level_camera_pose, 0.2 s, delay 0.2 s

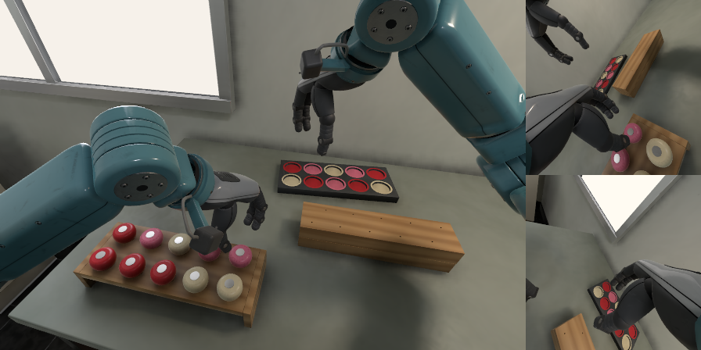R 83 208 378, 0 100 0, -28 0 96, 66, tips 15 7 124, 21 87 126, 4 87 125. L -37 319 259, 0 100 0, -61 0 -79, 45, tips 15 -17 125, 24 -77 125, 6 -77 125. Base. Head -16 38. Camera 441, 0 61 79, 100 0 0
R521552344500600500472500596066t500500500i500500500m500500500 L491580315500600500439500421045t500500500i500500500m500500500 B500500500 E500500

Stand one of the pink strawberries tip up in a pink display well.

Rt500499500 L490586315500600500439500421045m501499500 E499499
